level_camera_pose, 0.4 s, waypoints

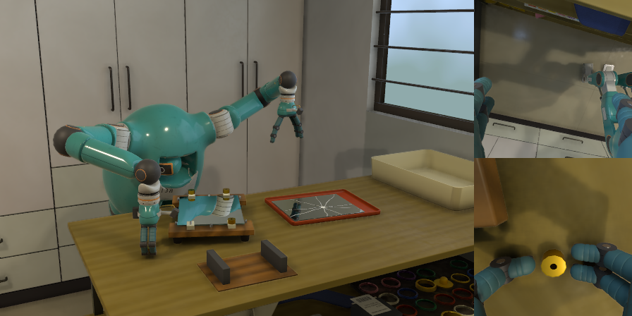R -246 639 1381, 0 100 -1, 4 -1 -100, 34, tips 0 -26 130, 12 25 130, -12 25 131. L 203 469 2120, 0 100 1, -79 0 -61, 126, tips 0 75 145, 12 -74 147, -12 -74 147. Base. Camera 640, 0 26 97, 100 0 0
R439660595500600499504499400034t500500500i500500500m500500500 L551617780500600501421500439126t500500500i500500500m500500500 B500500500

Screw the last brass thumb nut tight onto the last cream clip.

R439660595500600499503499400017t500506500i500488500m500489500 L551617780500600500421500439126
